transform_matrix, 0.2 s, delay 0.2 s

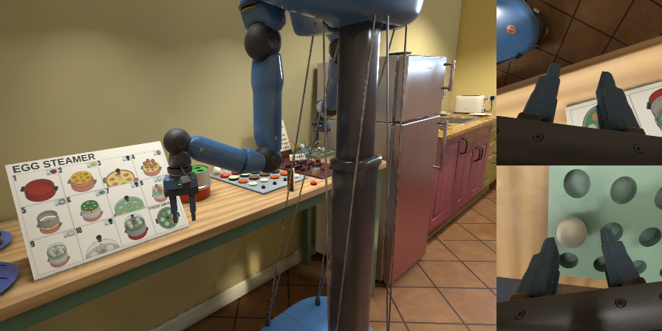R 497 -635 83, 0 0 -100, 94 33 0, 46. L 121 513 82, 0 1 -100, 50 86 1, 41. Base. Camera -657 900 446, 75 -61 -25, -64 -76 -5
right matrix: -0.328 0.945 0.003 0.497 0.945 0.328 0.002 -0.635 0.001 0.003 -1.000 0.083; gripper: 0.046
left matrix: -0.865 0.502 0.003 0.121 0.502 0.865 0.007 0.513 0.001 0.008 -1.000 0.082; gripper: 0.041
base: 0.000 0.000 0.000

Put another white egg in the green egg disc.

right matrix: -0.328 0.945 0.003 0.495 0.945 0.328 0.002 -0.635 0.001 0.003 -1.000 0.081
left matrix: -0.865 0.502 0.003 0.121 0.502 0.865 0.007 0.514 0.001 0.008 -1.000 0.082
base: 0.000 -0.002 0.000
